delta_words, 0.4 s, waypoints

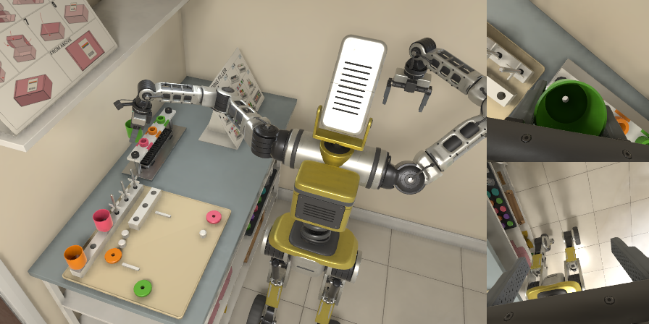R 568 835 1154, 0 100 0, 94 0 -34, 110. L -403 1032 1204, -37 93 -5, -13 0 99, 57. Base. Camera 1250, 1 70 72, 100 -2 0

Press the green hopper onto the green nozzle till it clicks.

R right 0 L right 25 up 3 away 98 cw 6 close 10 B500500500
